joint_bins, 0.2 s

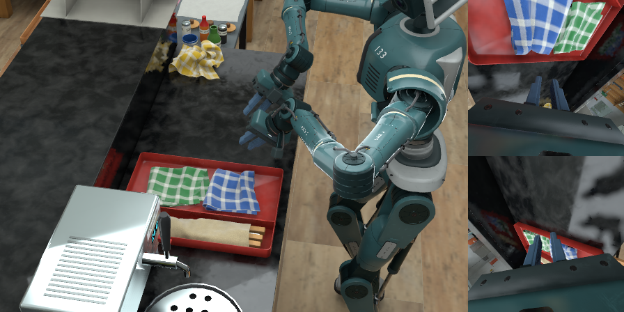R joints 90 12 -94 111 50 -78 5, 450 75 132, 58 25 -78, -79 -8 -61, 19. L joints 104 68 -112 135 54 -54 -10, 443 199 128, 60 -24 -76, 80 8 60, 19. Torso joints 490. Base. Camera 286 1607 1359, 10 -73 -67, -99 -15 1

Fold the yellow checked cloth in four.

128 128 128 128 128 128 128 43 128 128 128 128 128 128 128 45 128 137 104 128
